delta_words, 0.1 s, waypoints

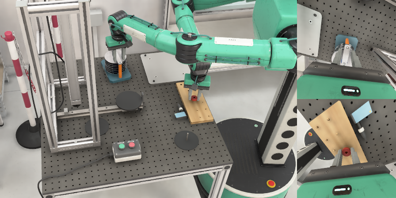R 257 1192 1196, 0 100 0, -99 0 10, 28. L -93 1109 1357, -1 100 1, -93 0 -37, 30. Base. Camera 1231, 3 71 70, 100 -4 0

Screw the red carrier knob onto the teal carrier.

R left 11 up 29 away 12 tipaway 0 close 8 L right 10 up 16 near 23 tipaway 0
